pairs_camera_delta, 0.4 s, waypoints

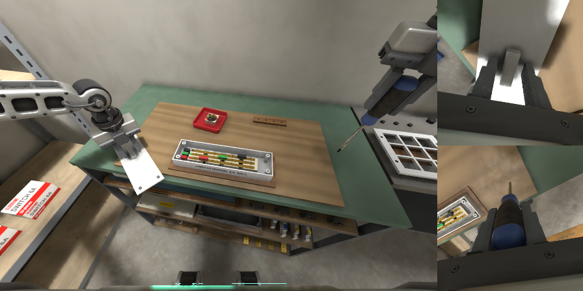R 314 -78 304, 0 64 77, 88 36 -30, 29. L -291 18 527, 0 64 77, 78 -48 40, 33. Base. Head 0 50. Camera 448, 0 -64 -77

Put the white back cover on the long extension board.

R: position x=+0 y=+0 z=+0 grip=-29 | L: position x=+0 y=-3 z=-3 grip=-33 | base forward=+0 left=+0 turn_left=+0.0 | head pan=+0.0 tilt=-0.1
